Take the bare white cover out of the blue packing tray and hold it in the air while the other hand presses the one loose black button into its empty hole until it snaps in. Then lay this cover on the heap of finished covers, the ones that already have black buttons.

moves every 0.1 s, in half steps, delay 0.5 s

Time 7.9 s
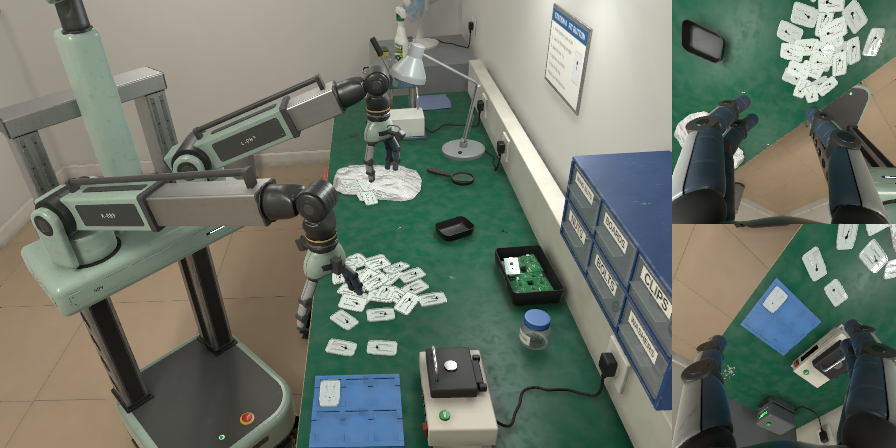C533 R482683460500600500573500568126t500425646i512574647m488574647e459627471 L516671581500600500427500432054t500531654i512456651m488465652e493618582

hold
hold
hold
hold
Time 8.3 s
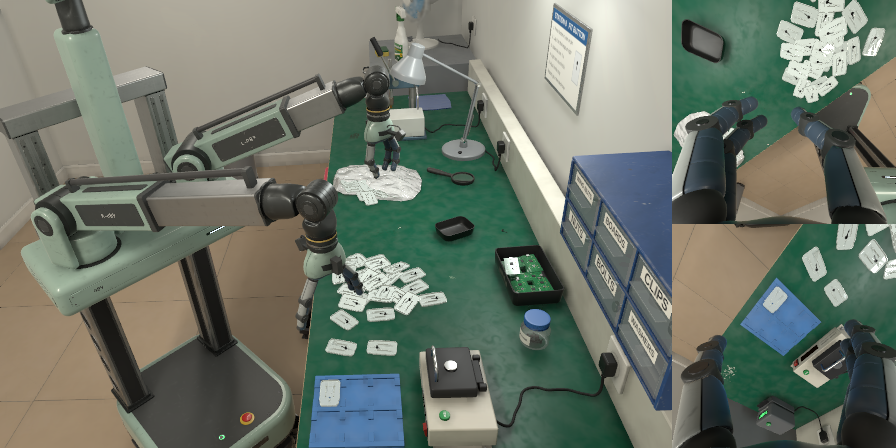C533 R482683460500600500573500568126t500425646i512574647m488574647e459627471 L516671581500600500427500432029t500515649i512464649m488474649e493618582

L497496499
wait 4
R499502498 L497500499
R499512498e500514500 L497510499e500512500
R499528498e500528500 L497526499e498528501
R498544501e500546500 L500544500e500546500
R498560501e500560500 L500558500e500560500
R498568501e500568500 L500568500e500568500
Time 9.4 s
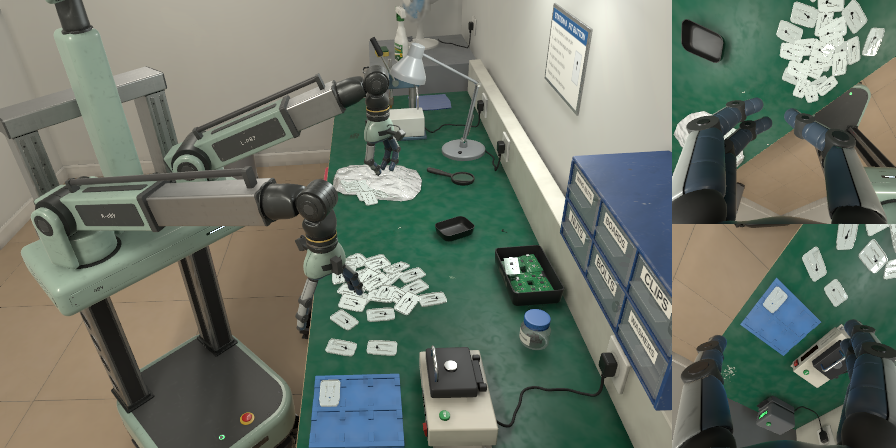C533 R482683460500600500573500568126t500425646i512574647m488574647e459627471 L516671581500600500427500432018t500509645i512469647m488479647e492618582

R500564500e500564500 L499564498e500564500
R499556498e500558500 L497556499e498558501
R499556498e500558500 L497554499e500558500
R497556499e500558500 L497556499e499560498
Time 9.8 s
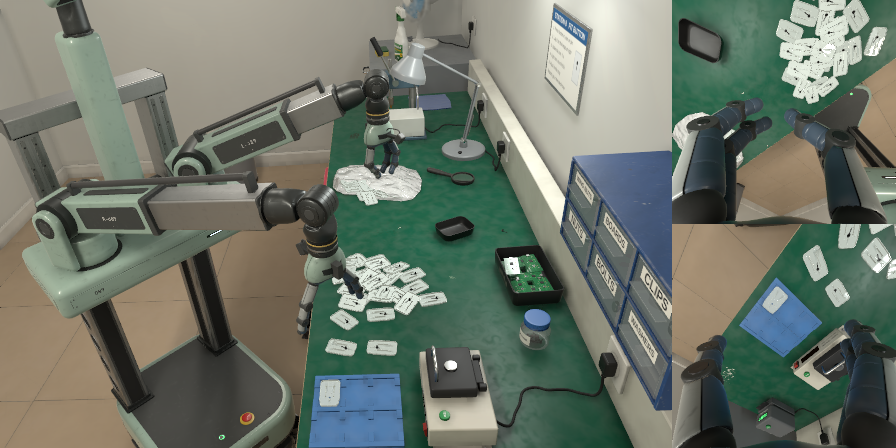C533 R482687460500600500573500568126t500425646i512574647m488574647e459630470 L516674581500600500427500432018t500509645i512469647m488479647e492621582

R497558499e500560500 L500558500e500560500
R498560501e500560500 L500558500e500562500
R500560500e500562500 L500560500e500562500
R500562500e500564500 L497560499e500562500
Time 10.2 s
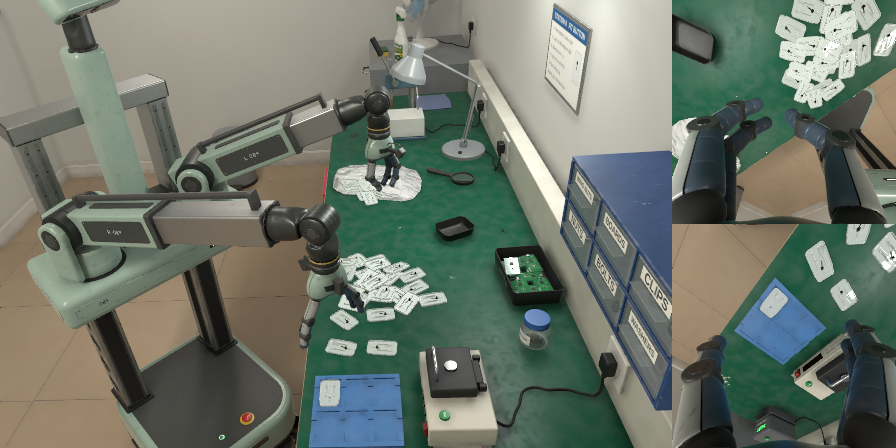C533 R482697460500600500573500568126t500425646i512574647m488574647e459640471 L516684581500600500427500432018t500509645i512469647m488479647e492631582

R500556500e500558500 L497556499e500558500
R499552498e500554500 L497552499e500554500
R497548499e500550500 L499548498e500550500
R497542499e500544500 L500540500e500544500
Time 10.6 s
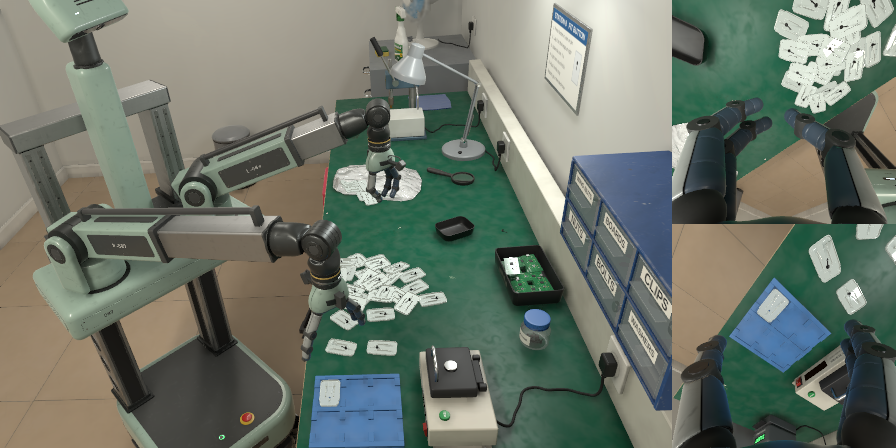C533 R482706460500600500573500568126t500425646i512574647m488574647e459649471 L516693581500600500427500432018t500509645i512469647m488479647e492640582

R497530499e500534500 L500528500e502534499
R500514500
R500504500
hold
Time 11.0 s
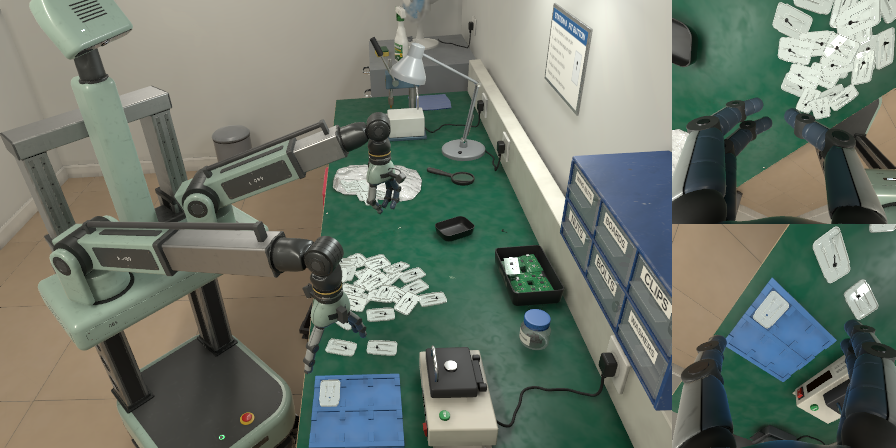C533 R482715460500600500573500568126t500425646i512574647m488574647e459658471 L516702581500600500427500432018t500509645i512469647m488479647e492649582

hold
hold
L511502503501498496500
L529504506500498492500
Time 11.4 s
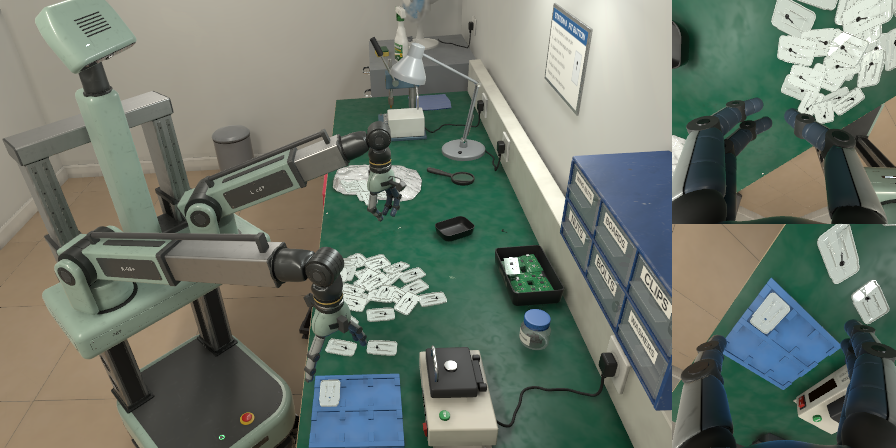C533 R482721460500600500573500568126t500425646i512574647m488574647e459664471 L516708581500600500427500432018t500509645i512469647m488479647e492655582

L559510513499494484500
L586514519499492477500
L609520526499490471500
L624522528499490465500
L631524530499490463500
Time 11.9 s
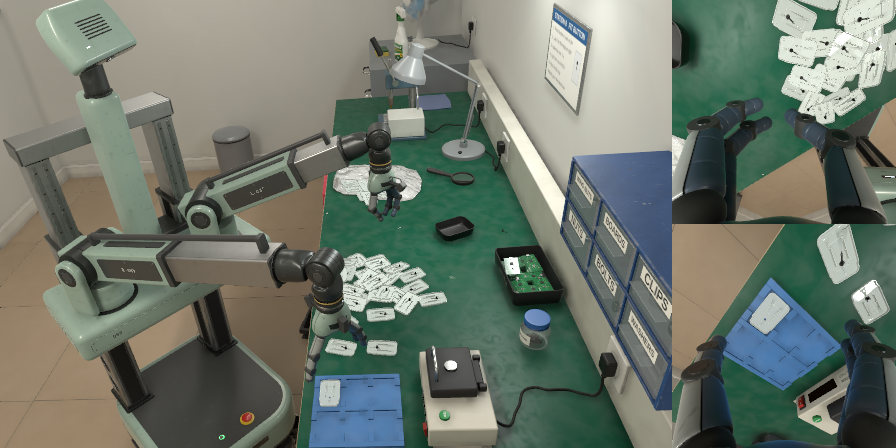C533 R482721460500600500573500568126t500425646i512574647m488574647e459664471 L517708581501600500427501432018t500509645i512469647m488479647e493655582

L634524531498488461500
L634524531498488461500
L635524531498488461500
L635524531498490461500
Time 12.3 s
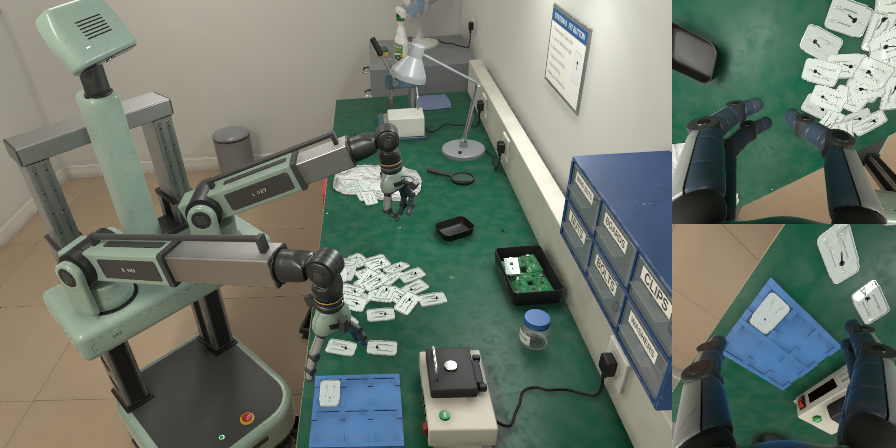C533 R482721460500600500573500568126t500425646i512574647m488574647e459664471 L530711584512599500430508429018t500509645i512469647m488479647e498657584

L635524531498490461500
L636524533498490461500
L635524531498488461500
L635526531498488461500
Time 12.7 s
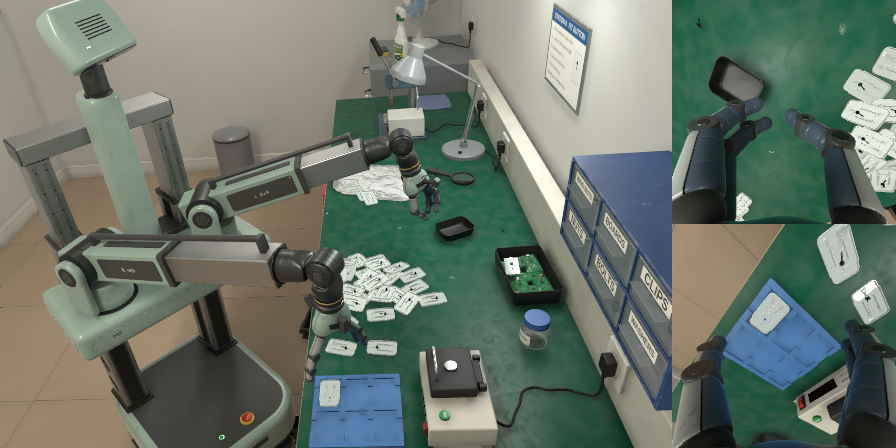C533 R482721460500600500573500568126t500425646i512574647m488574647e459664471 L551715589531595500437520425018t500509645i512469647m488479647e507662588

L635526531498490461500
L635526531498490461500
L631526530498490461500
L617532526497492465500
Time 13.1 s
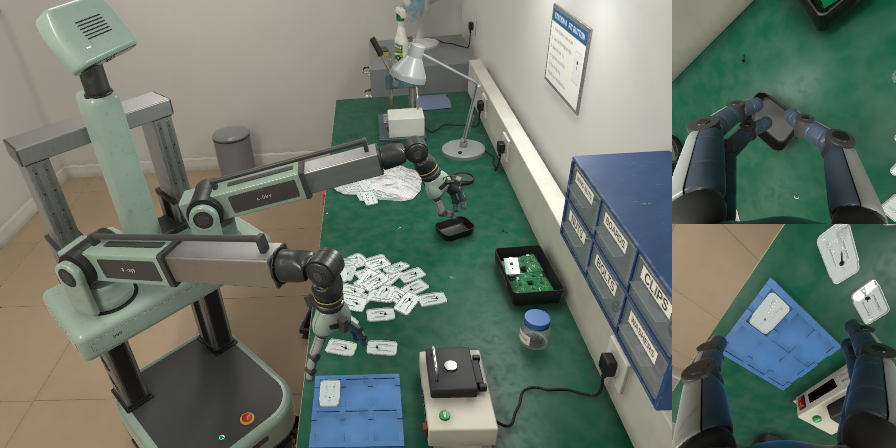C533 R482721460500600500573500568126t500425646i512574647m488574647e459664471 L572719594549587501446531421018t500509645i512469647m488479647e517668591

L597540522499494471500
L567548514500496479500
L540552506
L518548503500498494500
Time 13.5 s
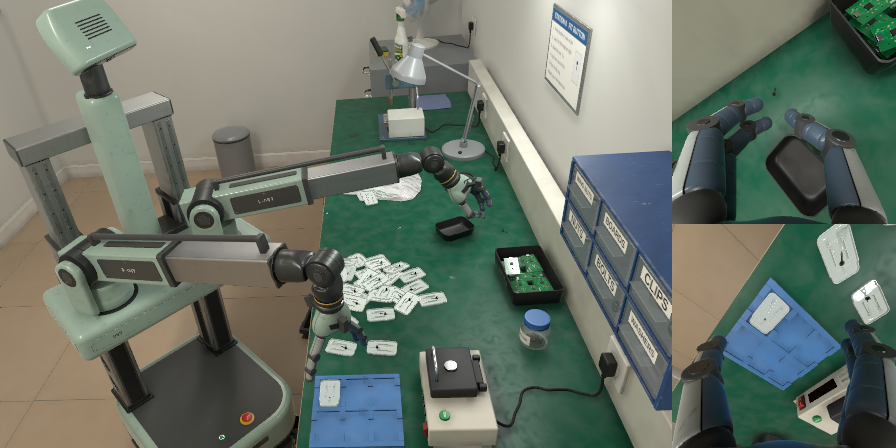C533 R482721460500600500573500568126t500425646i512574647m488574647e459664471 L594723598564576504458539418018t500509645i512469647m488479647e528677594

L506536500
hold
L499510498
hold
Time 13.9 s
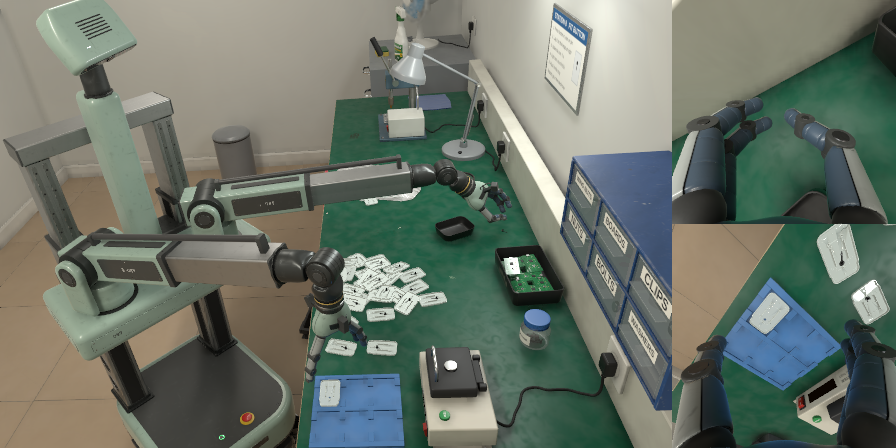C533 R482721460500600500573500568126t500425646i512574647m488574647e459664471 L609729602574567505467544417018t500509645i512469647m488479647e538687597

hold
hold
hold
L496500501500504500500
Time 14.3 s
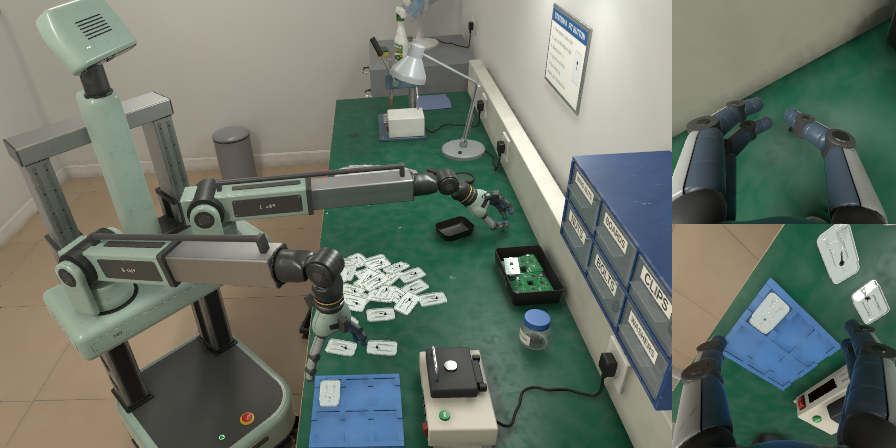C533 R482721460500600500573500568126t500425646i512574647m488574647e459664471 L610735602576565506468545416018t500509645i512469647m488479647e539694597

L493506504500510500500
L492514507500514500500
L490520507500516500500
L491520505500514500500
L493516504
hold
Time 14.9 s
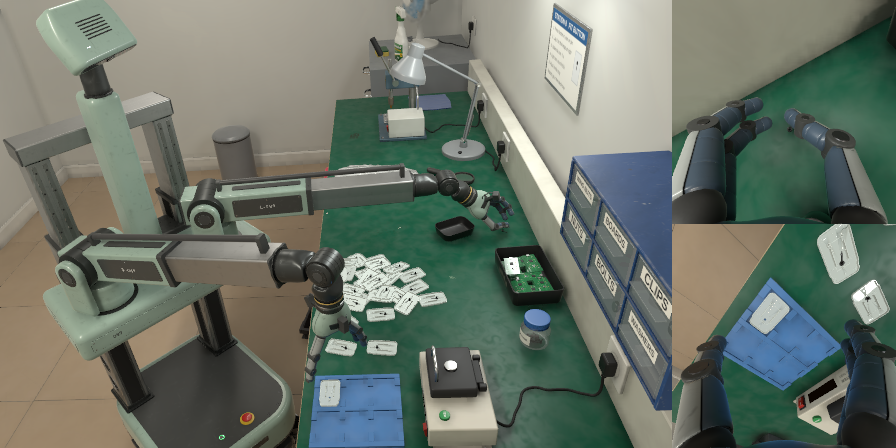C533 R482721460500600500573500568126t500425646i512574647m488574647e459664471 L610735602576565506468545416018t500509645i512469647m488479647e539695597

hold
hold
L499498498
hold
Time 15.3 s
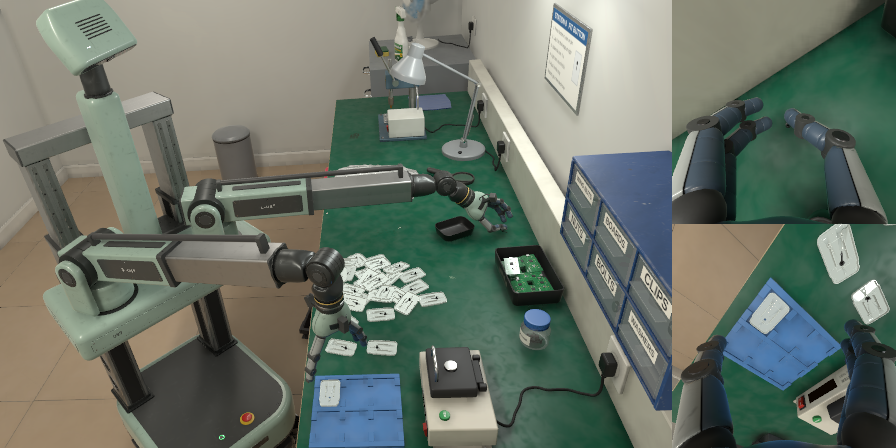C533 R482721460500600500573500568126t500425646i512574647m488574647e459664471 L609738603576565500462545419018t500509645i512469647m488479647e538697600

hold
L497498499
L497500499
L498502501
L500504500
L500506500
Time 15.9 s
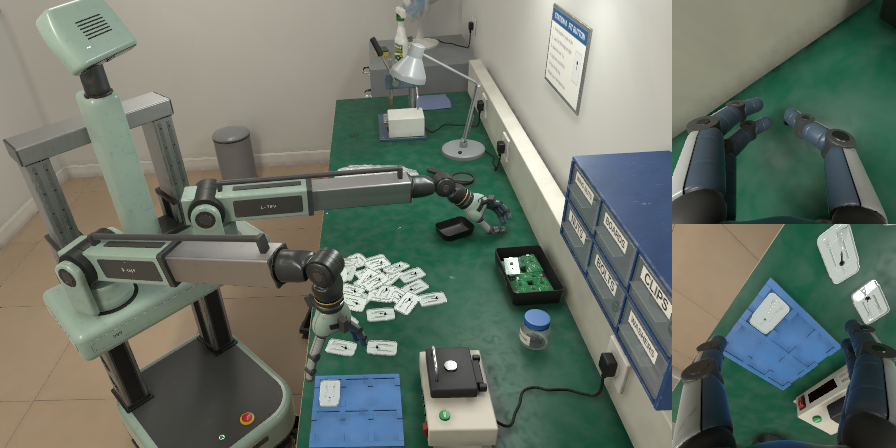C533 R482721460500600500573500568126t500425646i512574647m488574647e459664471 L609740603576565498460544420018t500509645i512469647m488479647e538699601

L499506498
L499506498
L499504498
L499504498
L497506499
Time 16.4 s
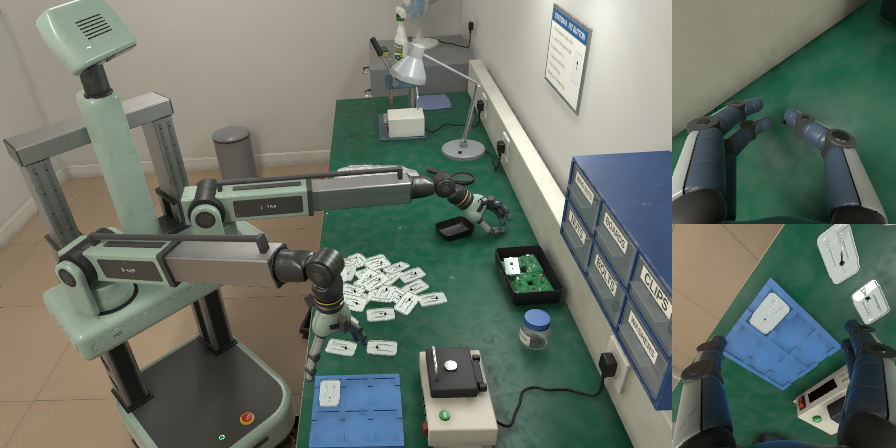C533 R482721460500600500573500568126t500425646i512574647m488574647e459664471 L609740603576565498460544420018t500509645i512469647m488479647e538699601

L498508501
L500496500t500502501
Lt500504502
Lt500506503
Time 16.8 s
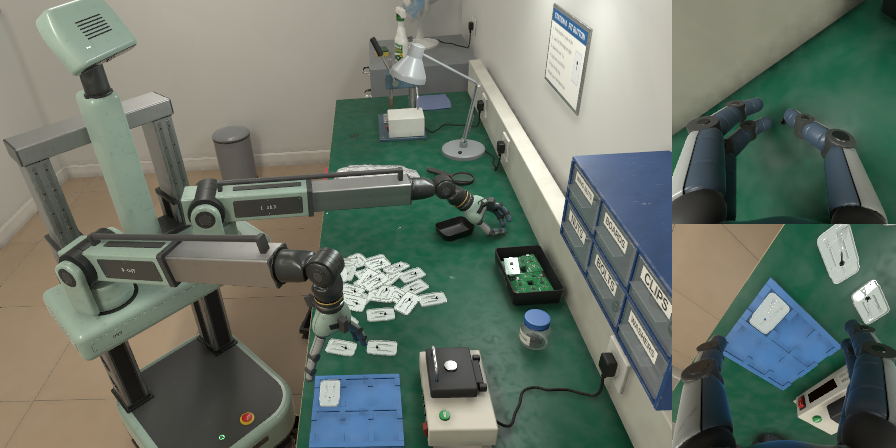C533 R482721460500600500573500568126t500425646i512574647m488574647e459664471 L609741603576565498460545420017t500509645i512469647m488479647e538700601

Lt500506503
Lt500506503
L499500498
L499500498t500505501
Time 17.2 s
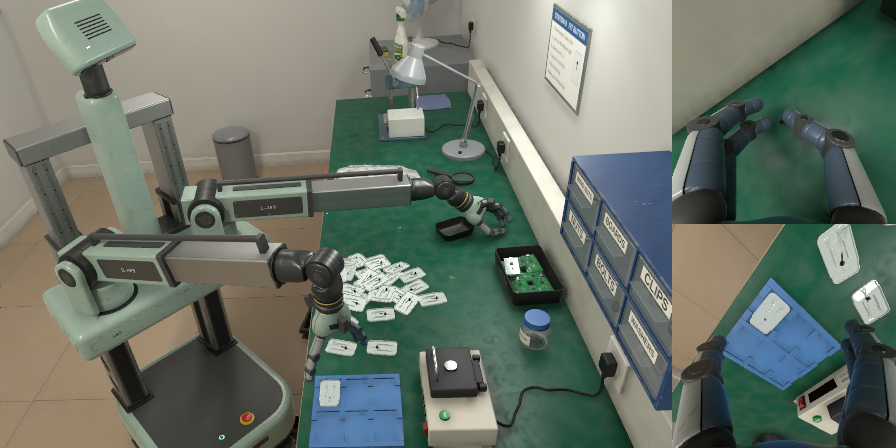C533 R482721460500600500573500568126t500425646i512574647m488574647e459664471 L609742603576565498460545420016t500508645i512469647m488479647e538701601

L500500500t500504500
L503500501t500503499
Lt500502499
Lt500500499
Lt500499500
Lt500497501
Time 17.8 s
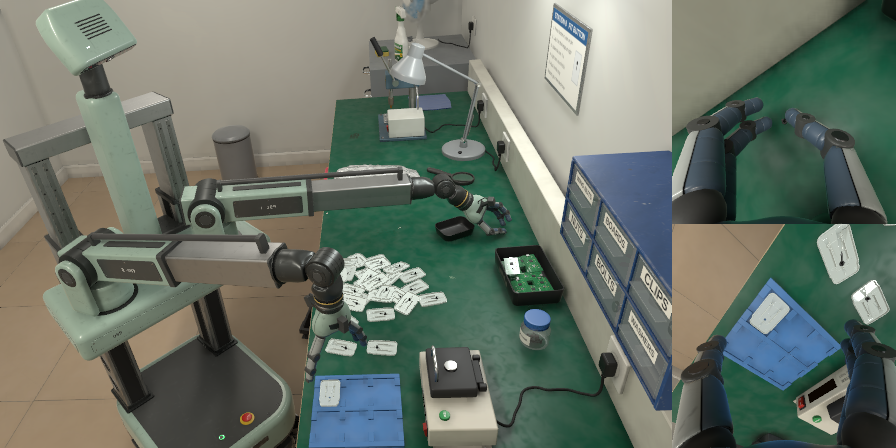C533 R482721460500600500573500568126t500425646i512574647m488574647e459664471 L609741603576565499460545420019t500510646i512469647m488479647e538700602

Lt500496502
hold
Lt500498502
Lt500501501
Lt500503500
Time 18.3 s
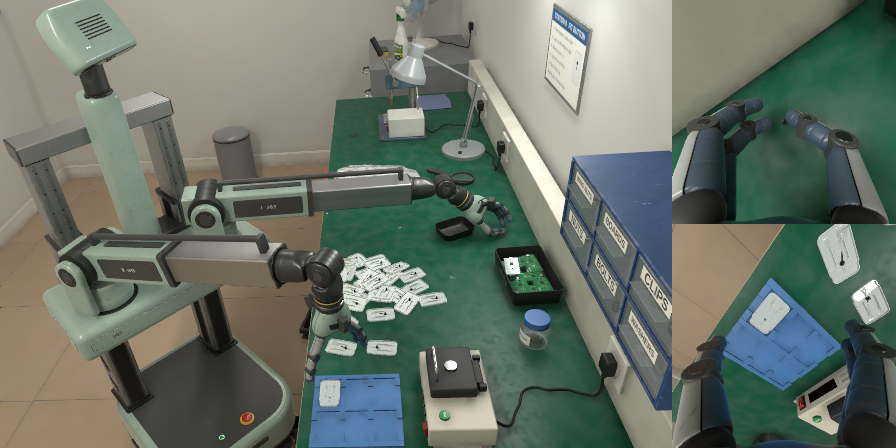C533 R482721460500600500573500568126t500425646i512574647m488574647e459664471 L609741603576565498460544420019t500510645i512469647m488479647e538700602

Lt500506498
Lt500508497
Lt500508496
Lt500507498
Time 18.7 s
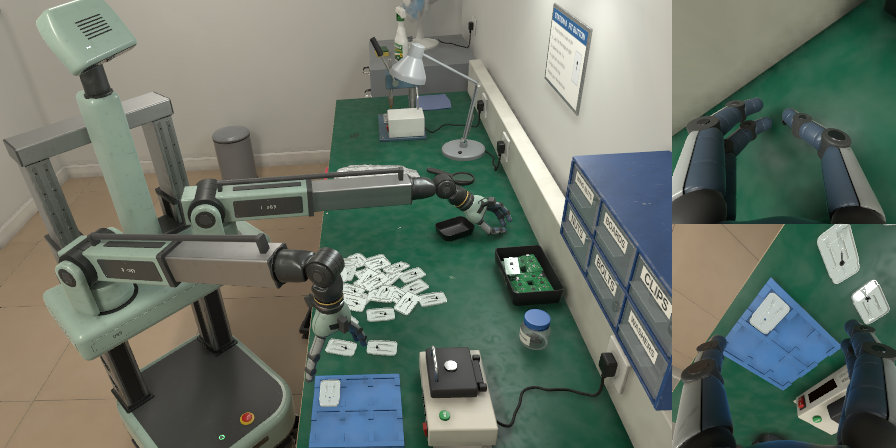C533 R482721460500600500573500568126t500425646i512574647m488574647e459664471 L609741604576565498460544420015t500506647i512469647m488479647e538700602

L500498500497496499500t500503501
L501496502496494499500t500498504
L501498502494492500500
L501498504496492499500
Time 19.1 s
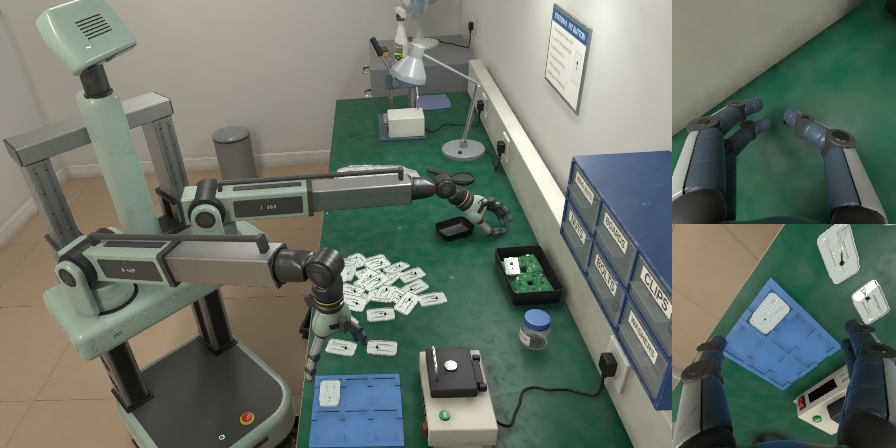C533 R482721460500600500573500568126t500425646i512574647m488574647e459664471 L609741604576565498460545420019t500510645i512469647m488479647e538700602

hold
hold
L500500500
hold
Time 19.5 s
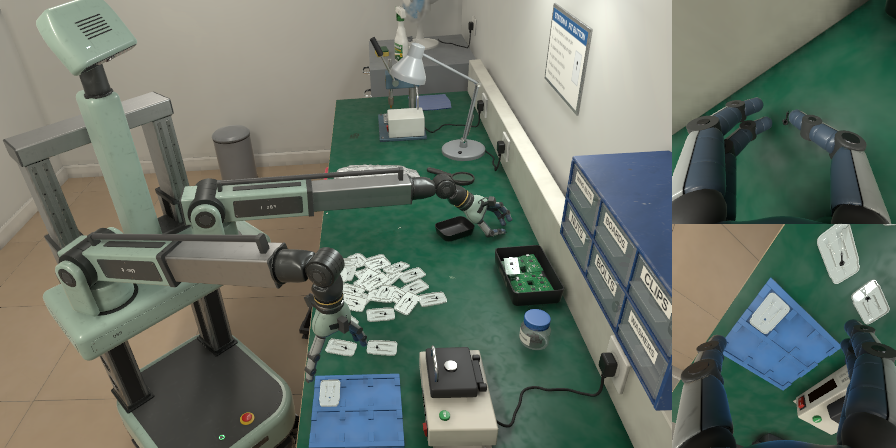C533 R482721460500600500573500568126t500425646i512574647m488574647e459664471 L609741604576565499461544419022t500514644i512469647m488479647e538700602

hold
hold
hold
hold
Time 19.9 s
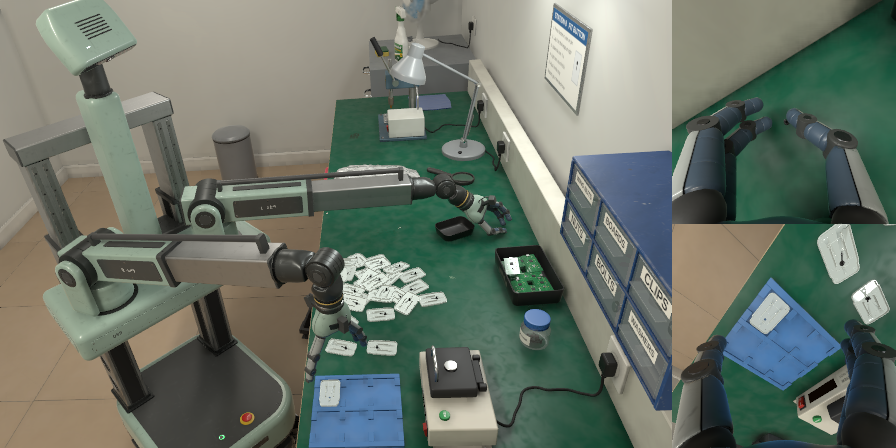C533 R482721460500600500573500568126t500425646i512574647m488574647e459664471 L610741604576565500464542417020t500511646i512469647m488479647e538700602

L499498498
hold
L497498497
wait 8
L499496498
hold
hold
L500496500t500501501
Lt500500502
hold
hold
hold
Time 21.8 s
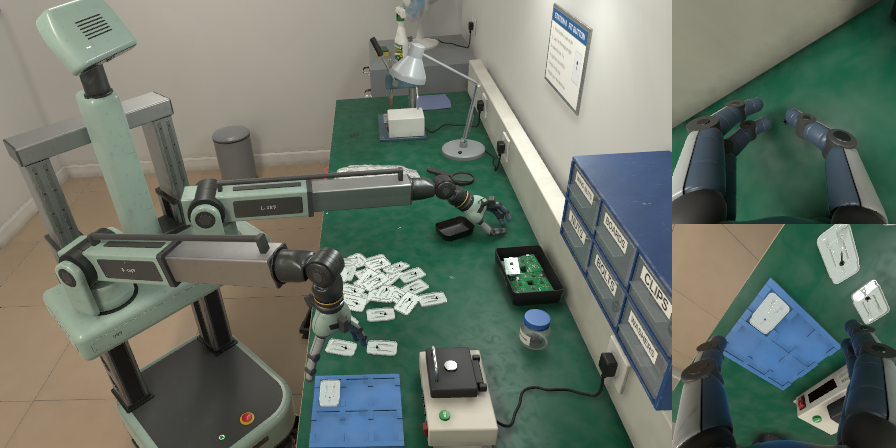C533 R482721460500600500573500568126t500425646i512574647m488574647e459664471 L609741604576565500464542417019t500511646i512469647m488479647e538700601

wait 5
L499496498
hold
L499494498
hold
L499494498502502499500
L499496498504504501500
L500496500504506501500
hold
hold
hold
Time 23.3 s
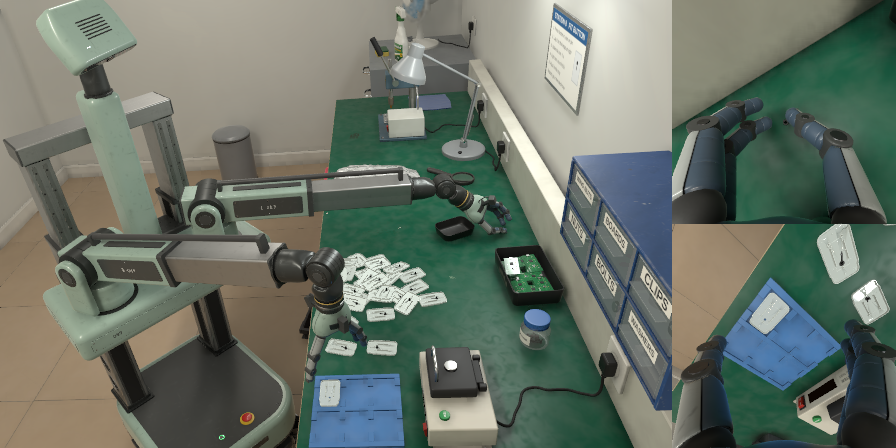C533 R482721460500600500573500568126t500425646i512574647m488574647e459664471 L609741604576565500464542417019t500510648i512469647m488479647e538700601

hold
hold
hold
hold
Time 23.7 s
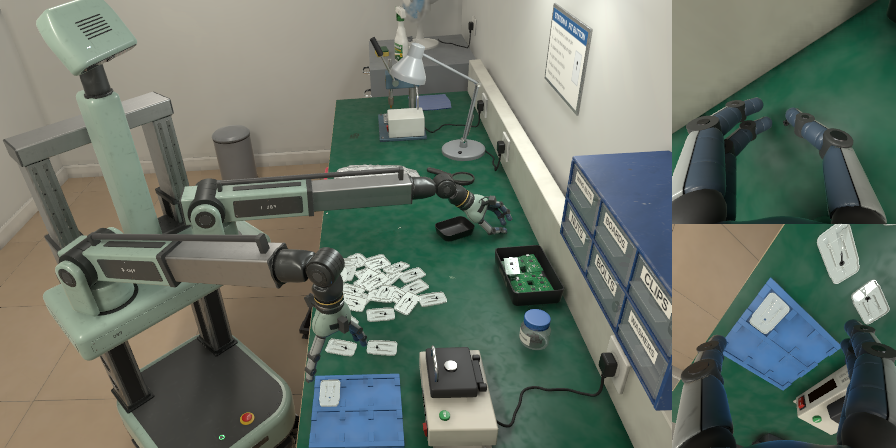C533 R482721460500600500573500568126t500425646i512574647m488574647e459664471 L610741604576565500462544418019t500510648i512469647m488479647e538699601

hold
L498498501
hold
L497496503
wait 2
L500498500
L500500500
hold
L497502499
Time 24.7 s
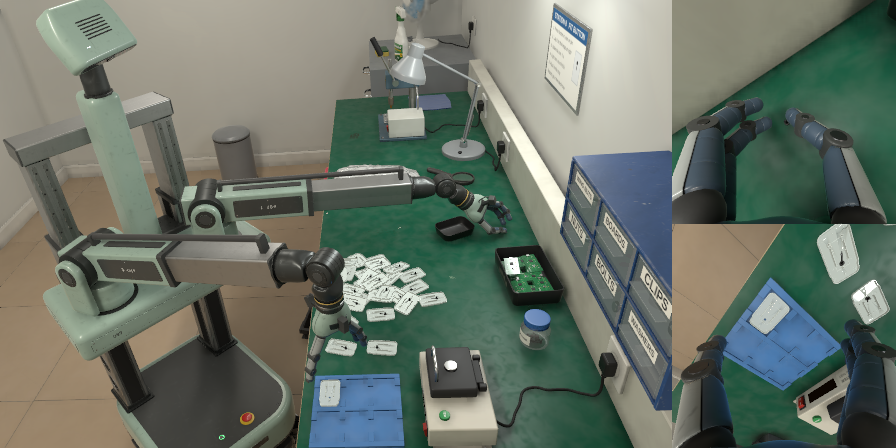C533 R482721460500600500573500568126t500425646i512574647m488574647e459664471 L609741604576565499462544419019t500510648i512469647m488479647e538700602

hold
hold
hold
hold
hold
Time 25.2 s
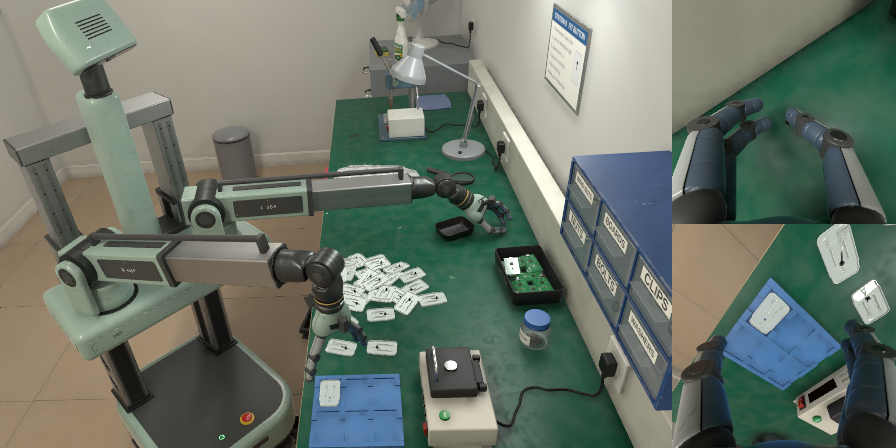C533 R482721460500600500573500568126t500425646i512574647m488574647e459664471 L609741604576565499462544419019t500510648i512469647m488479647e538700602

hold
hold
Lm500510501
hold
Lm500511500
Lm500507499
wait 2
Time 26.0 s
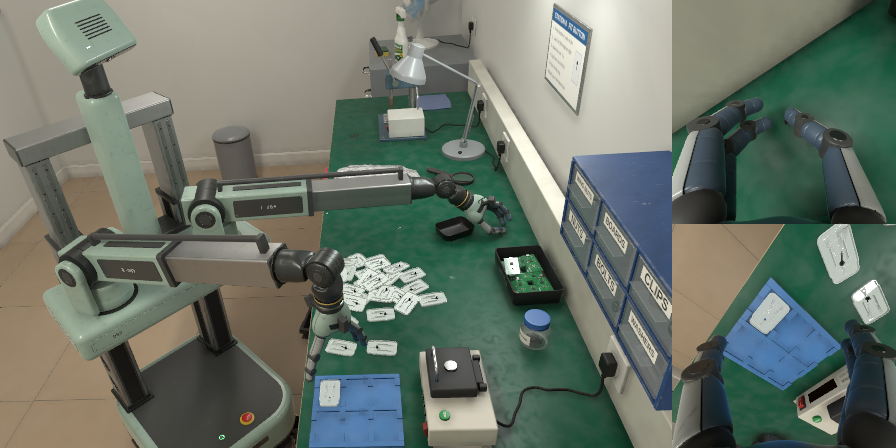C533 R482721460500600500573500568126t500425646i512574647m488574647e459664471 L609741604576565499462544419018t500509647i512469647m488479647e538700602

hold
hold
hold
Lm500504497
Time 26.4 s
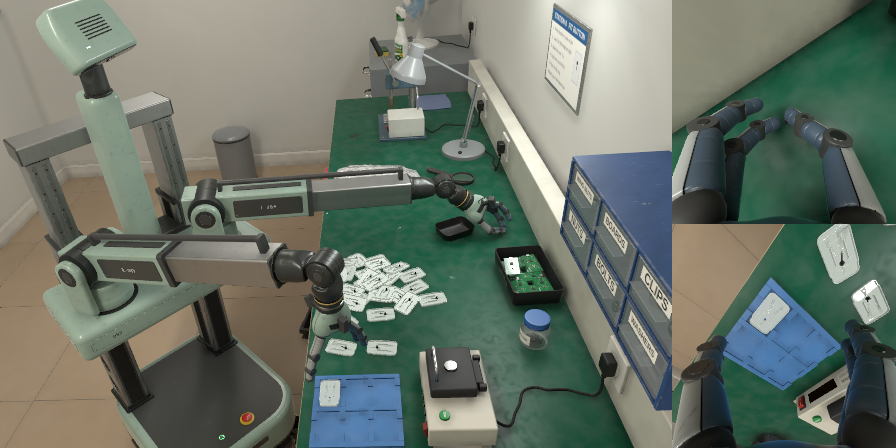C533 R482721460500600500573500568126t500425646i512574647m488574647e459664471 L609741604576565499462544419013t500509647i512469647m488490647e538700602

hold
hold
hold
Lm500501500
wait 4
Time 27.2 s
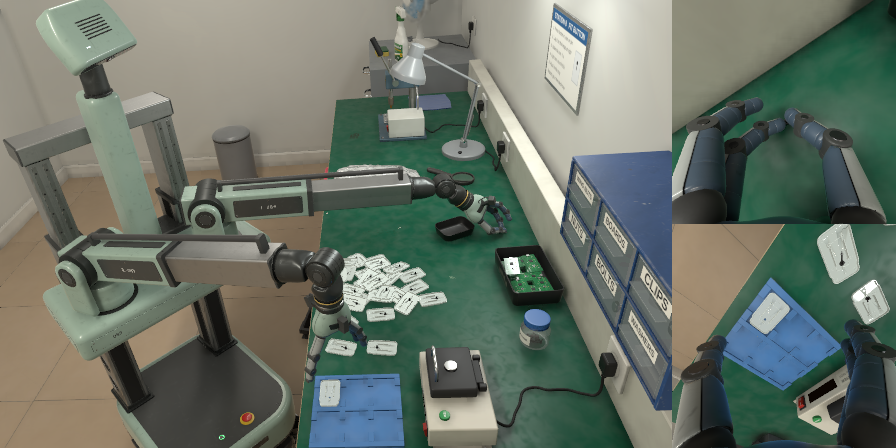C533 R482721460500600500573500568126t500425646i512574647m488574647e459664471 L609741604576565499462544419010t500509647i512469647m488495644e538700602

hold
L500500500
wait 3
Lt500498496
Lt500498494
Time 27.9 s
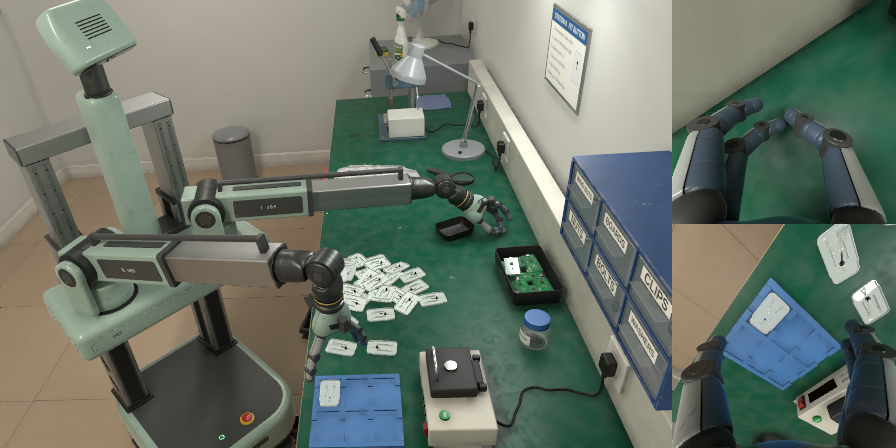C533 R482721460500600500573500568126t500425646i512574647m488574647e459664471 L609741604576565499462544419010t500509647i512469647m488495644e538700602

hold
Lt500497494
Lt500497498
Lt500499502
Lt500501504
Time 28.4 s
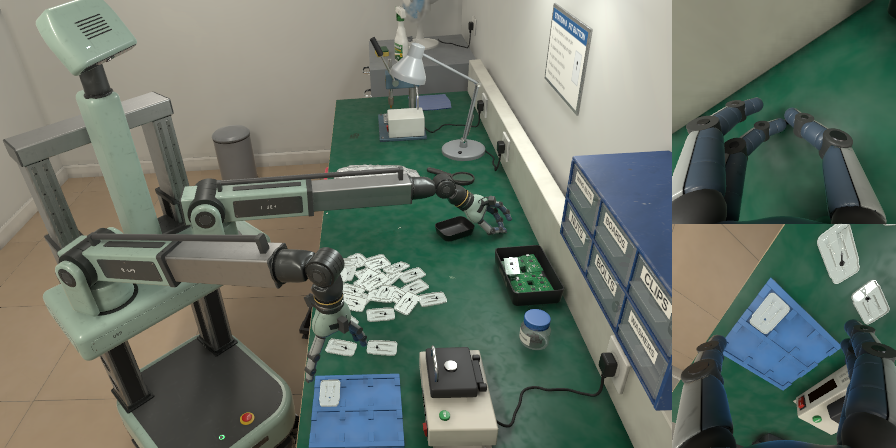C533 R482721460500600500573500568126t500425646i512574647m488574647e459664471 L609741604576565499462544419010t500509647i512469647m488495644e538700602

Lt500502504
Lt500501502
hold
hold
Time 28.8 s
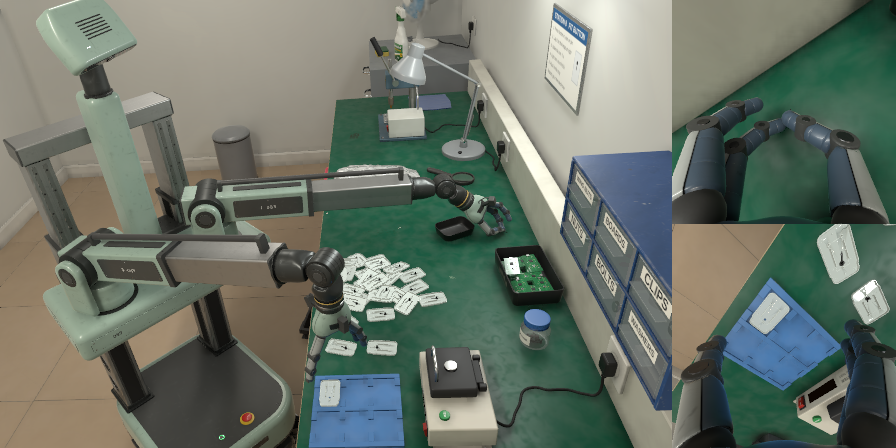C533 R482721460500600500573500568126t500425646i512574647m488574647e459664471 L609741604576565499462544419007t500506640i512469647m488495644e538700602

hold
L498494501
hold
L497492499
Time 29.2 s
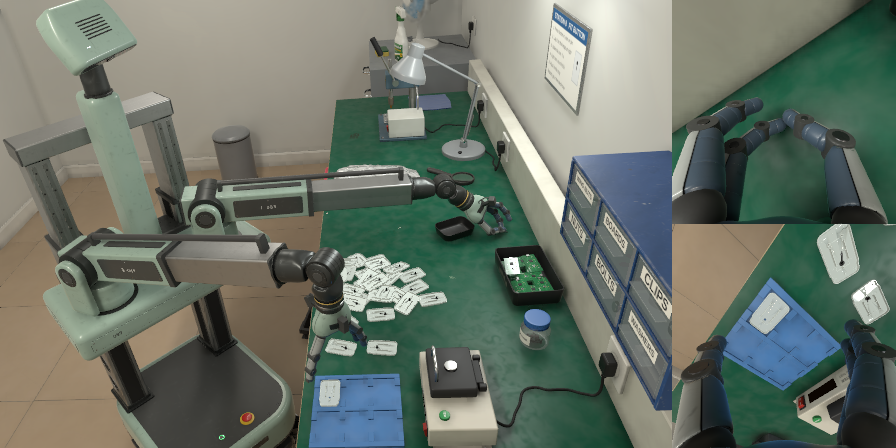C533 R482721460500600500573500568126t500425646i512574647m488574647e459664471 L609741604576565499462544419008t500507644i512469647m488496644e538700602

L497490499
L499490498
L499490498
L500490500
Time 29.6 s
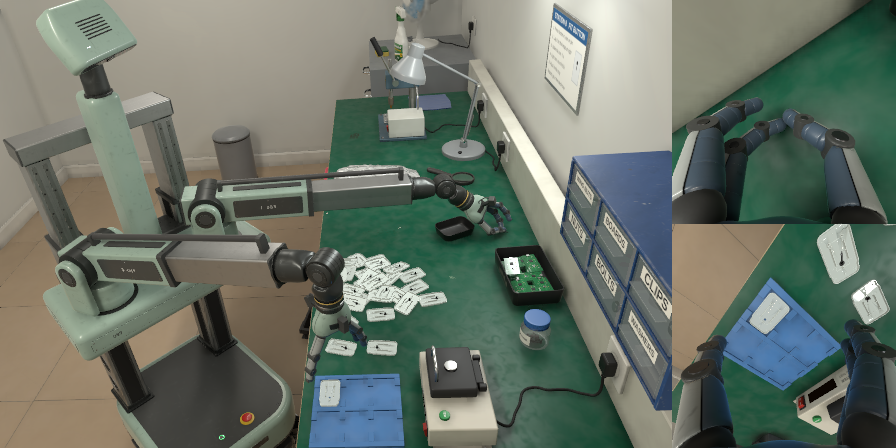C533 R482721460500600500573500568126t500425646i512574647m488574647e459664471 L609741604576565499462544419008t500507644i512469647m488496644e538700602

L498490501
hold
hold
hold
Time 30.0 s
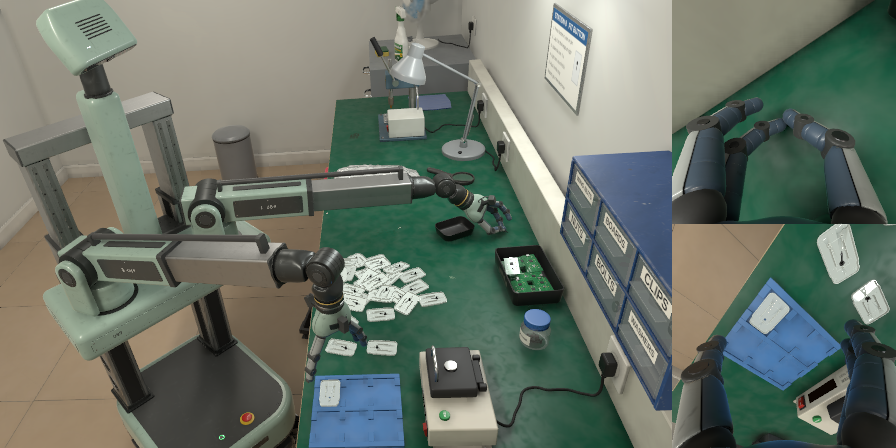C533 R482721460500600500573500568126t500425646i512574647m488574647e459664471 L609741604576565499462544419008t500507644i512469647m488496644e538699602

L499496498
hold
hold
hold
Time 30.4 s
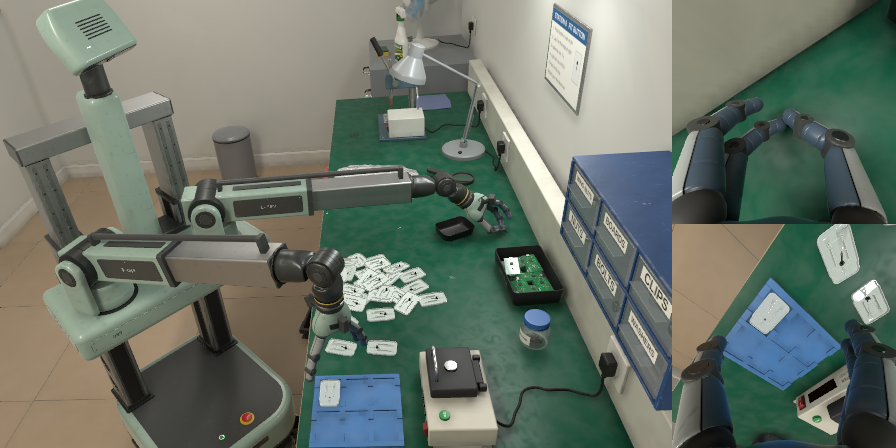C533 R482721460500600500573500568126t500425646i512574647m488574647e459664471 L609740604576565499462544419008t500507644i512469647m488496644e538699602

L499492498502498499500
L501490496503496497500
L507490489510488493500
L514494483516480491500
L516498478517478488500
L515498481517478488500
hold
L504496492
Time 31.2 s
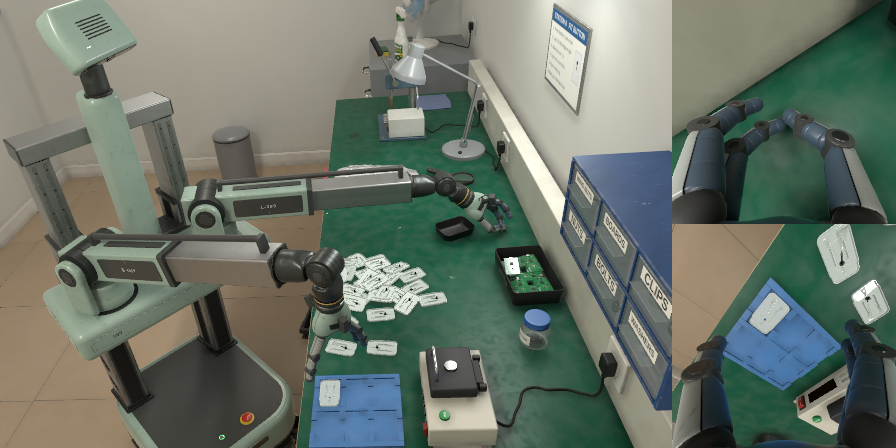C533 R482721460500600500573500568126t500425646i512574647m488574647e459664471 L610739604576565500463544419008t500507644i512469647m488496644e538698601

hold
hold
hold
hold
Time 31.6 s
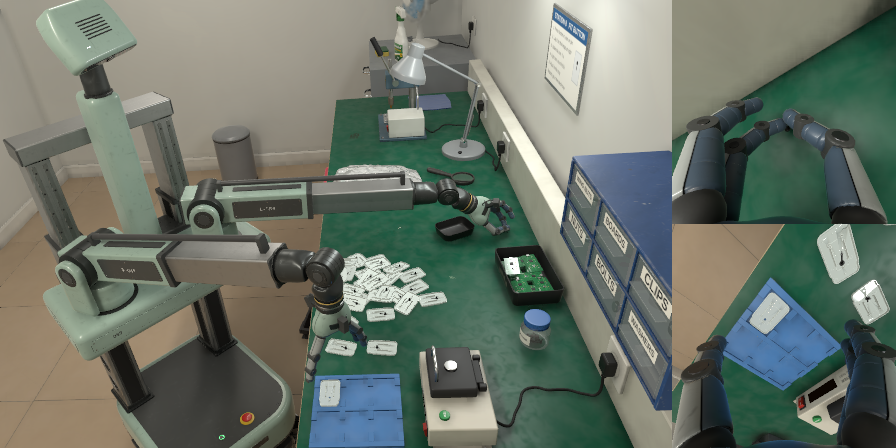C533 R482721460500600500573500568126t500425646i512574647m488574647e459664471 L612739602579561513473552419008t500507644i512469647m488496644e539700593

L501498504
L503498510
L505498517
L504500520
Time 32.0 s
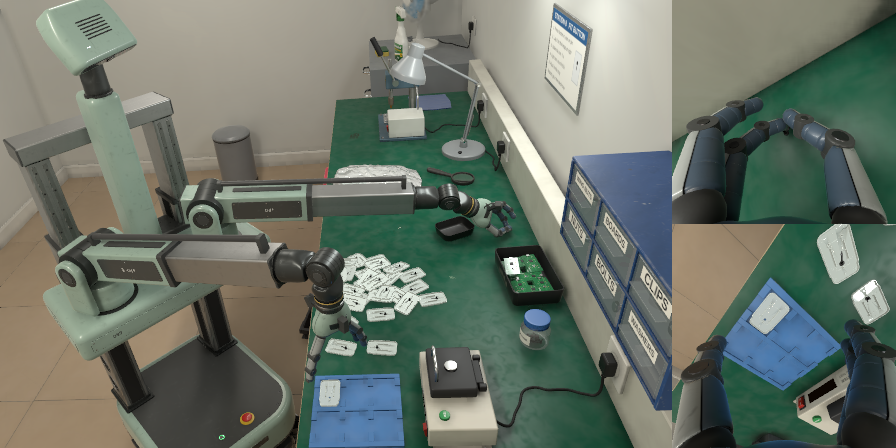C533 R482721460500600500573500568126t500425646i512574647m488574647e459664471 L613738601579558518477555420008t500507644i512469647m488496644e539701590

L503506516
L500512508
L501514502
L500512500
L500508500
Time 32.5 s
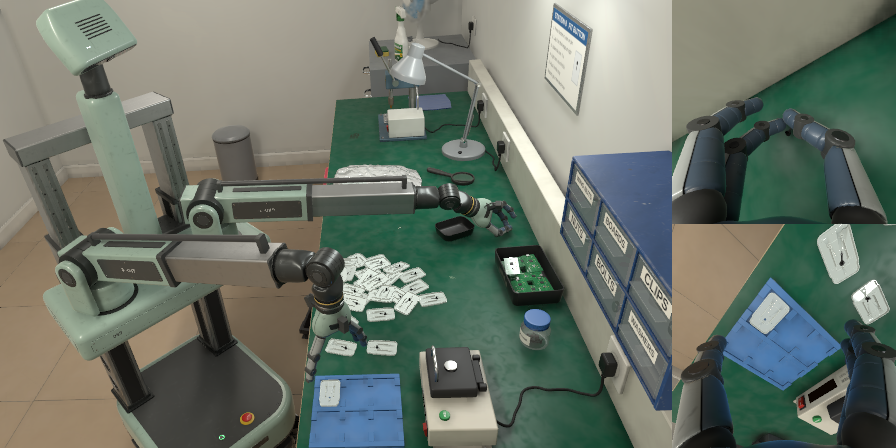C533 R482721460500600500573500568126t500425646i512574647m488574647e459664471 L613739602579558518477555420008t500507644i512469647m488496644e539701591

L498506501
hold
hold
hold
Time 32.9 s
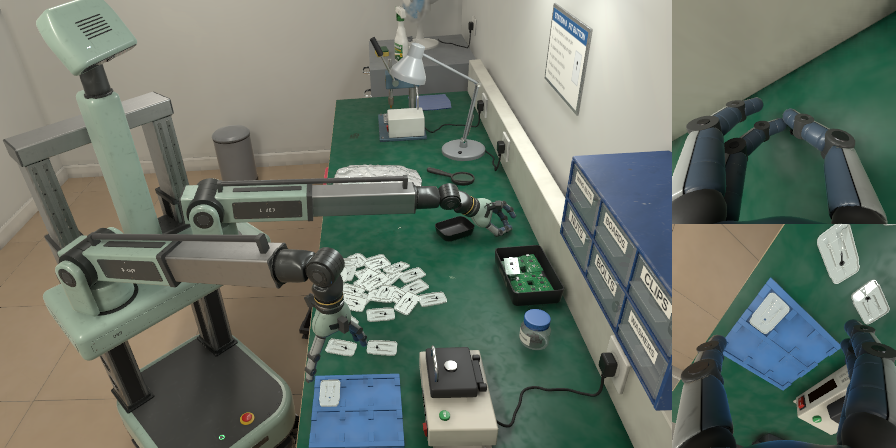C533 R482721460500600500573500568126t500425646i512574647m488574647e459664471 L614740604579558518477555420008t500507644i512469647m488496644e540703593

Lt500501501
L499498498t500502501
Lt500502502
Lt500503502
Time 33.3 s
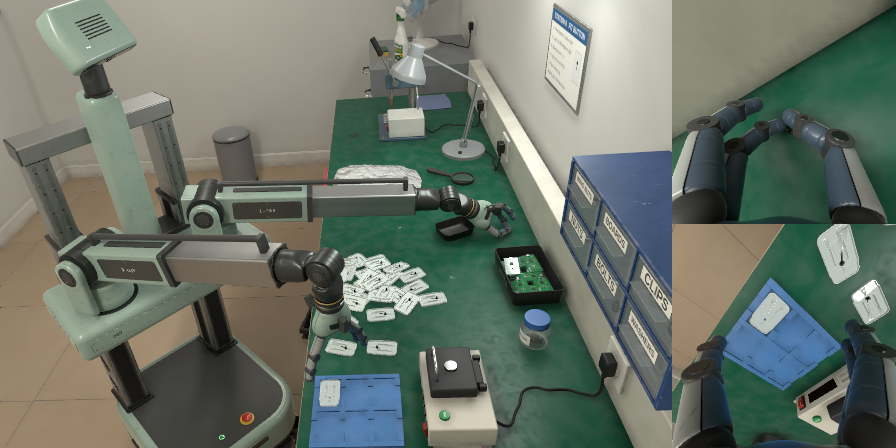C533 R482721460500600500573500568126t500425646i512574647m488574647e459664471 L614742604579558518477555420008t500507644i512469647m488496644e540704593

Lt500504502
hold
Lt500505501
hold
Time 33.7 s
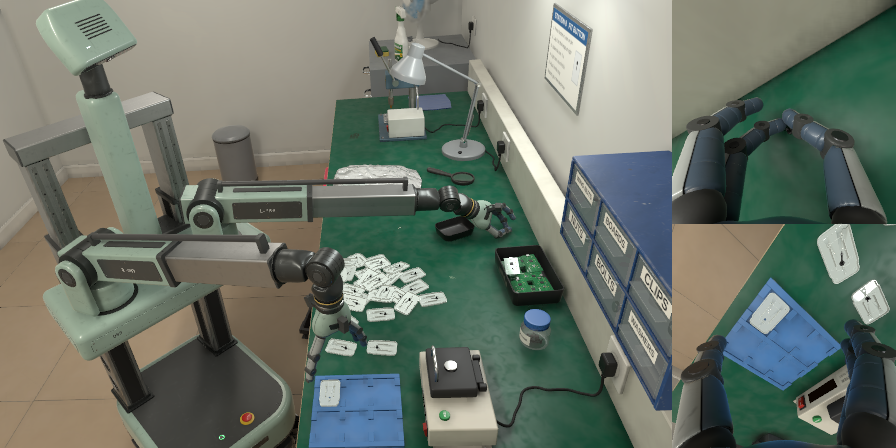C533 R482721460500600500573500568126t500425646i512574647m488574647e459664471 L614742604579558518477555420007t500507644i512469647m488495644e540704593

Lt500506500
L497498499
Lt500505501
L495496497t500504502
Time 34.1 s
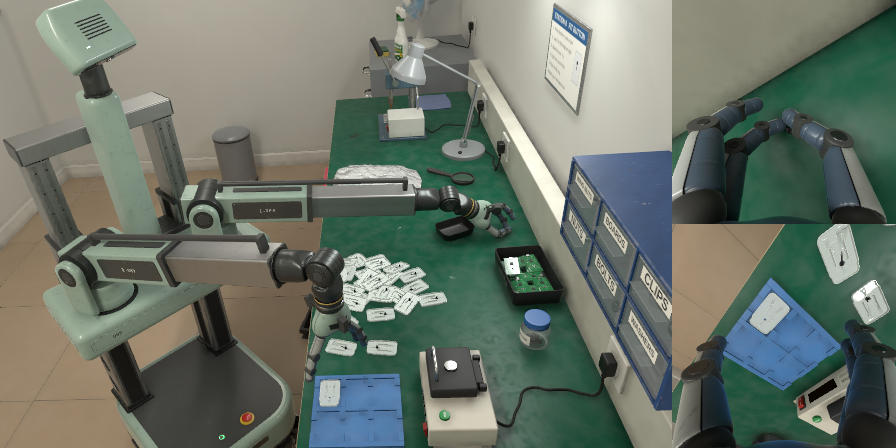C533 R482721460500600500573500568126t500425646i512574647m488574647e459664471 L613742605579558518477555420007t500507645i512469647m488495644e540704593

L492498496t500502503
L491498497t500499503
L491498497t500497502
L491498497t500497501
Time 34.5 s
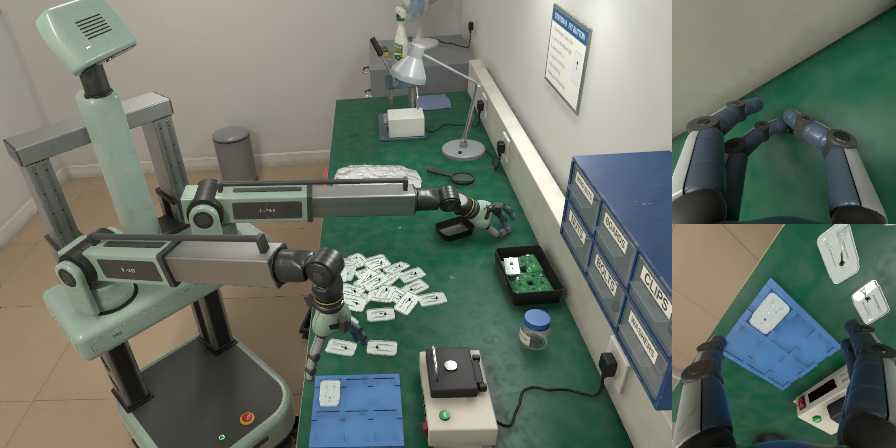C533 R482721460500600500573500568126t500425646i512574647m488574647e459664471 L614742605579558518477555420009t500508644i512469647m488496644e540704593

L491498497
L491498497t500500499
L490498495t500502498
L490496495
